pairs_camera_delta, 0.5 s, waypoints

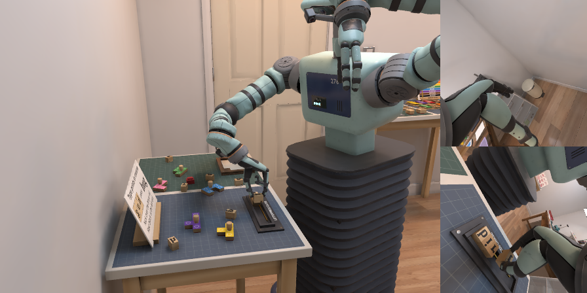R 112 136 991, 8 100 0, 99 -8 11, 13, tips 13 20 105, 13 54 106, 6 37 53. L 235 -123 639, 4 95 30, 18 -30 94, 81, tips 13 10 103, 18 -89 104, 3 -90 105. Base. Camera 497, -4 -95 -31

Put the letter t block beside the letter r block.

R: position x=+3 y=+8 z=+5 rotation rx=-0.8 ry=-2.6 rz=+5.2 grip=-13 thumb thumb_x=+1 thumb_y=+15 thumb_z=-4 index index_x=+2 index_y=-14 index_z=-5 middle middle_x=+0 middle_y=+0 middle_z=+0 | L: position x=+0 y=+0 z=+0 | base forward=+0 left=+0 turn_left=+0.0
